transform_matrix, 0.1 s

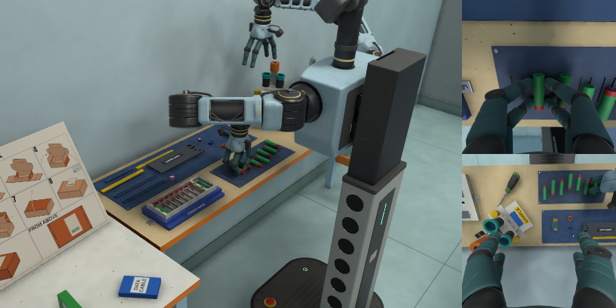R 456 -131 317, 0 0 -100, 0 100 0, 112, tips 19 -66 131, 19 66 131, -19 66 131, -19 -66 131. L 326 128 17, 0 0 -100, 1 -100 0, 14, tips 19 15 132, 19 -16 131, -19 -15 132, -19 16 131. Base. Camera -564 1216 901, 56 -66 -51, -75 -66 3
right matrix: -1.000 0.000 -0.002 0.456 0.000 1.000 0.000 -0.131 0.002 0.000 -1.000 0.317; gripper: 0.112; thumb: 0.019 -0.066 0.131; index: 0.019 0.066 0.131; middle: -0.019 0.066 0.131; ring: -0.019 -0.066 0.131
left matrix: 1.000 0.007 0.002 0.326 0.007 -1.000 0.001 0.128 0.002 -0.001 -1.000 0.017; gripper: 0.014; thumb: 0.019 0.015 0.132; index: 0.019 -0.016 0.131; middle: -0.019 -0.015 0.132; ring: -0.019 0.016 0.131
base: 0.000 0.000 0.000

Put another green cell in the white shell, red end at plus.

right matrix: -1.000 0.000 -0.003 0.456 0.000 1.000 0.000 -0.131 0.003 0.000 -1.000 0.316
left matrix: 1.000 0.024 0.001 0.327 0.024 -1.000 0.001 0.130 0.001 -0.001 -1.000 0.029; gripper: 0.000; thumb: 0.019 0.008 0.129; index: 0.019 -0.005 0.127; middle: -0.019 -0.004 0.127; ring: -0.019 0.005 0.127
